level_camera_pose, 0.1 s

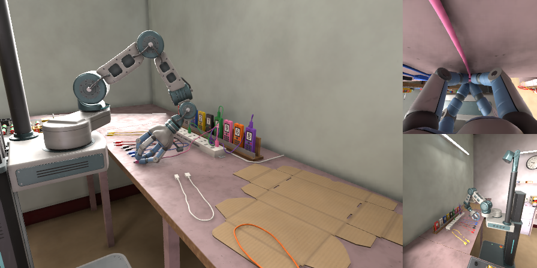R -237 395 952, -71 64 -29, -15 -54 -83, 6, tips 0 -16 155, 15 0 155, 0 9 152, -11 0 152. Base. Camera 416, 0 30 95, 100 -1 0
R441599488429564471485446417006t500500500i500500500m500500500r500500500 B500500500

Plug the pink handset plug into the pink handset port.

R441599488429565471485446417000t500515492i476500485m500482488r518500489
